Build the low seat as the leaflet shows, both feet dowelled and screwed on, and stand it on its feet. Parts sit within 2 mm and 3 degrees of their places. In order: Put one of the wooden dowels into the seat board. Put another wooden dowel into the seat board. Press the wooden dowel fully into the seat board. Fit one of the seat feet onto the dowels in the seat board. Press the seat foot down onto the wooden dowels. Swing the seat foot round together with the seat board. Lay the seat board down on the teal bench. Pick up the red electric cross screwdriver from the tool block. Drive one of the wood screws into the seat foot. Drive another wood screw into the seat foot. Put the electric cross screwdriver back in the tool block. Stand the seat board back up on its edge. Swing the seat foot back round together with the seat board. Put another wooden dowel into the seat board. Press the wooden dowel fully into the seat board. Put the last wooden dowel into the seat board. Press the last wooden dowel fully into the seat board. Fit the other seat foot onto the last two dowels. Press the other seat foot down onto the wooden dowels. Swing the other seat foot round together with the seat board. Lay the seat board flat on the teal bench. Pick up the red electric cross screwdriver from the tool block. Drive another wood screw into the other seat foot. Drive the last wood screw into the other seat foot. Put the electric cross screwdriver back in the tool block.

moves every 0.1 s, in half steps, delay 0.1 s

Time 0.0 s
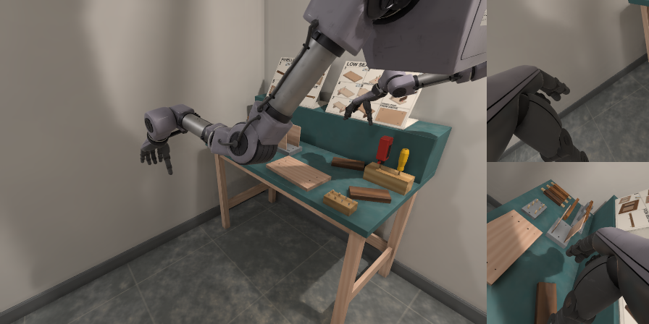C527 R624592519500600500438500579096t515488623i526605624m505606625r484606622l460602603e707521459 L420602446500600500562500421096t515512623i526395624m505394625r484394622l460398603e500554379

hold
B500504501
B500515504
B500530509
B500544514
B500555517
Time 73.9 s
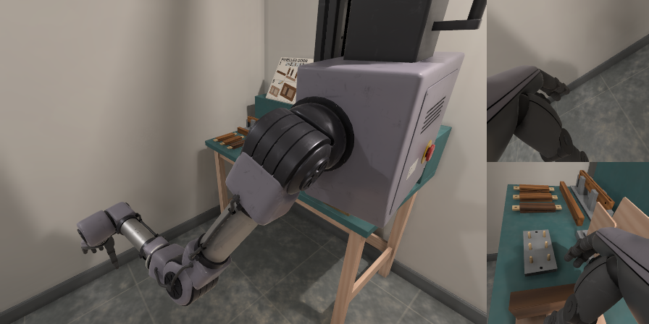C527 R544633551461591489495510599085t515497624i525597626m505597625r485596621l462593608e606603462 L379657396500600500569500428096t515512623i526395624m505394625r484394622l460398603e465609337

R497502499495536485500r499507500
R497502499497536484500i500504499
R497502499496536482500
R497504499494536483500
R498504501495534485500
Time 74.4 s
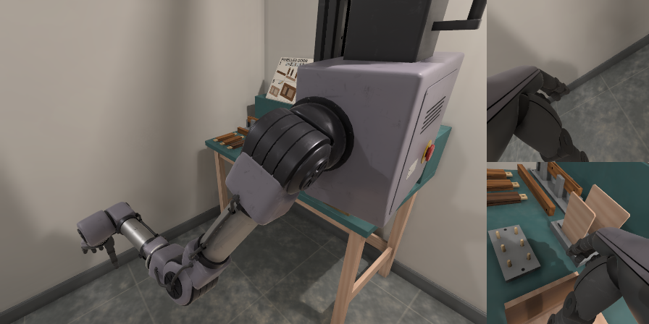C527 R545633551472596497528511595096t515488623i526606624m505606625r484606621l460602603e591607460 L378657396500600500569500428096t515512623i526395624m505394625r484394622l460398603e465609337

R498502501497536484500
R498502501496536482500
R496502500494536483500
R496502500495536485500
R498502501497536484500
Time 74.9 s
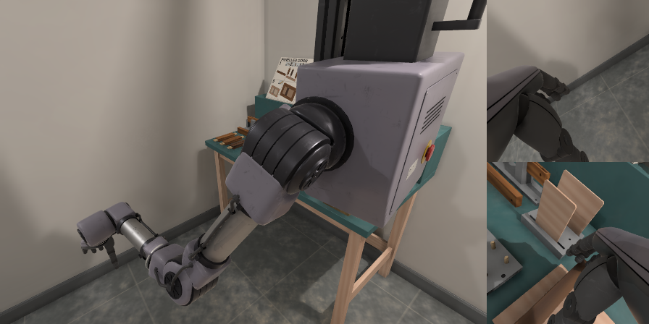C527 R545633551485599501558508581096t515488623i526606624m505606625r484606621l460602603e575604460 L378657396500600500569500428096t515512623i526395624m505394625r484394622l460398603e465609337

R498504501497536484500
R498504501495532485500
R498502501496528486500
R500500500498520490500
R500500500
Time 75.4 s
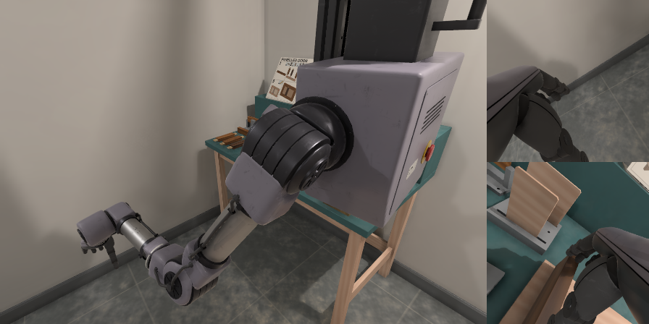C527 R545634552498600500580501560096t515488623i526606624m505606625r484606621l460602603e563597464 L378657396500600500569500428096t515512623i526395624m505394625r484394622l460398603e465609337

hold
hold
R500506500
R499510498
R499514498
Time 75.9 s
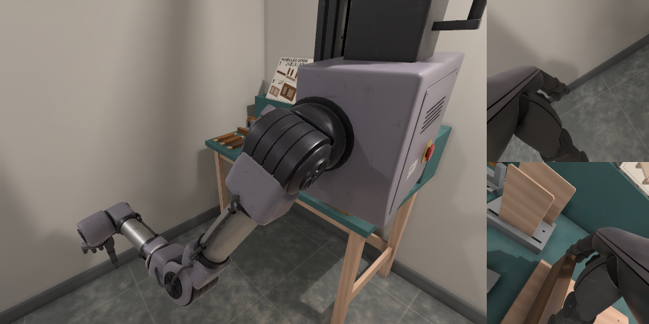C527 R545634552500600500583500556096t515488623i526606624m505606625r484606621l460602603e561596465 L378657396500600500569500428096t515512623i526395624m505394625r484394622l460398603e465609337

R499512498
R499512498
R499514498
R499516498
R499520498
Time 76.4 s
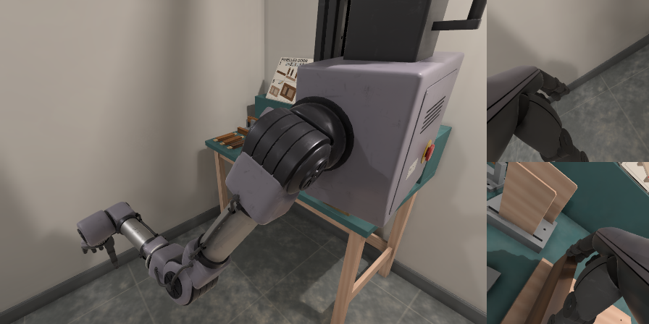C527 R545636552501600501583499556096t515488623i526606624m505607625r484606621l460602603e561596464 L378657396500600500569500428096t515512623i526395624m505394625r484394622l460398603e465609337

R499522498497500503500m500499501
R500526496
R499530494
R499532494
Rt502502501
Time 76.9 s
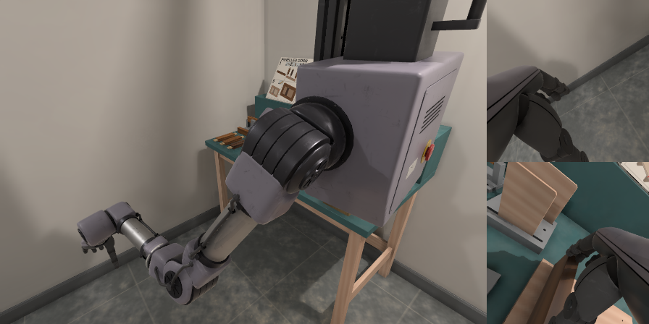C527 R545637552501600501583498556096t514486622i526606624m505607624r484606621l460602603e561596464 L378657396500600500569500428096t515512623i526395624m505394625r484394622l460398603e465609337

Rt503503501m500499502
R498530492
hold
Rt504504502m500499503
Rt504505502
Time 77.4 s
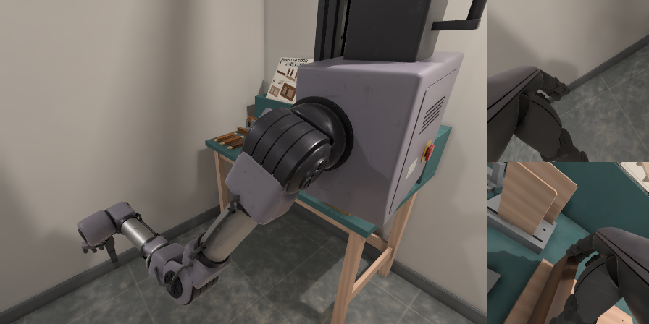C527 R545637552502600502583498555096t513486622i526606624m505607624r484606621l460602603e560596464 L379657396500600500569500428096t515512623i526395624m505394625r484394622l460398603e465609337

R500532491494498507500
R500540487489498514500t504505502
R500542485492498512500
R497542484503498497500t504504501m500497503
R497542484502498495500
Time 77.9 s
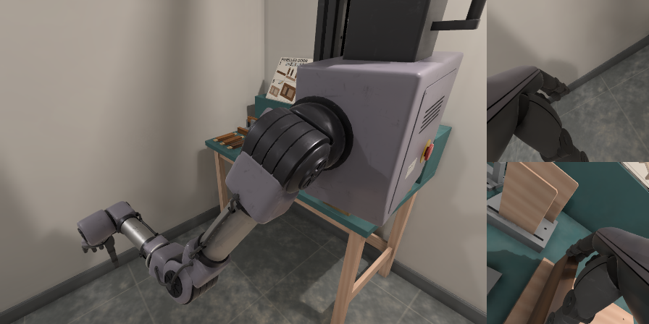C527 R545638552501600502583498555096t516489623i526606624m505608624r484606621l460602603e561596464 L378657397500600500569500428096t515512623i526395624m505394625r484394622l460398603e465609337

R500542487490498511500t502504501m500497503
R503542488487498515500
R500542485499498498500m500496502
R497542484502498495500t500502500
R500542487490496511500
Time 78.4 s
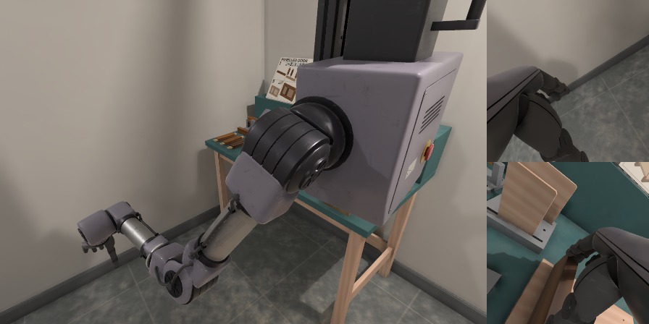C527 R545638552504600504583495555096t517488623i526606624m505606626r484606621l460602603e560596463 L378657397500600500569500428096t515512623i526395624m505394625r484394622l460398603e465609337

R502542486487496515500t500504501m500497501
R500540485499498498500t499504501
R497540484502498495500
R500540487490498511500m500496502
Rt499504500
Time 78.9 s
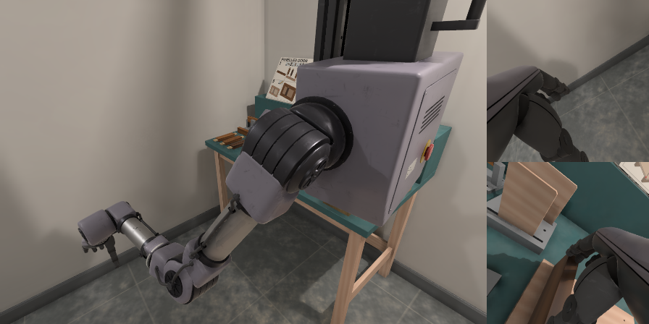C527 R545638552502600503583496555096t516489623i526606624m505607626r484606621l460602603e560596463 L379657397500600500569500428096t515512623i526395624m505394625r484394622l460398603e465609337

R500540485498498496500
R499540483502498495500t499501500
R501540484492496510500m500496502
R501542484488496512500
R499540483498498496500
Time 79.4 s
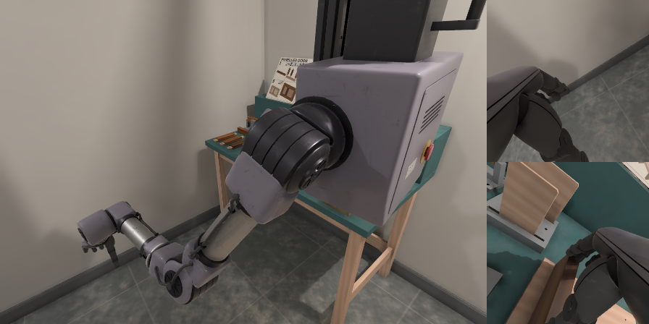C527 R545638552500600501583500556096t515491623i526606624m505608624r484606621l460602603e561596464 L378657397500600500569500428096t515512623i526395624m505394625r484394622l460398603e465609337

Rt500498500m500494503
R501540484492498510500
R501542484488498512500
R499540483498498496500t501500500
R496540482501498493500t501501500
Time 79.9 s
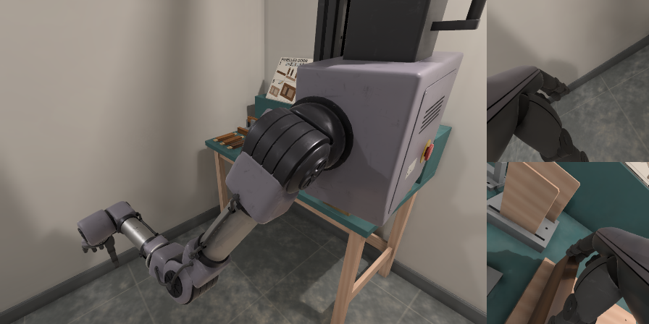C527 R545639552501600501583499556096t515490623i526606624m505607624r484606621l460602603e561596464 L378657397500600500569500428096t515512623i526395624m505394625r484394622l460398603e465609337

R499540483490498511500t501503500
Rt501504501
R501540482499500498500
R498540481502500495500t500499500m500494504
R501540482491498509500
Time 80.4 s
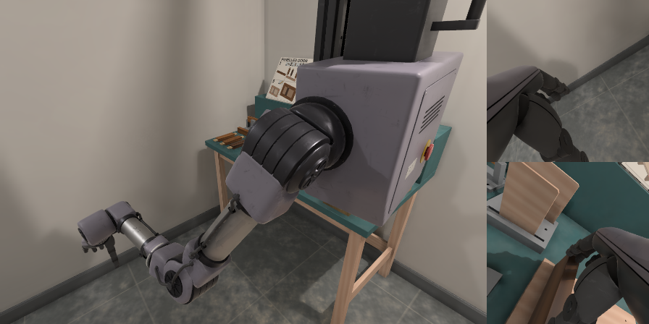C527 R545639552503600504583496555096t515489623i526606624m505606626r484606621l460602603e560596463 L379657397500600500569500428096t515512623i526395624m505394625r484394622l460398603e465609337

R501542484488498512500
R499542483498498496500
Rt500498500
R501540482490498511500
R501542484489500514500m500496501
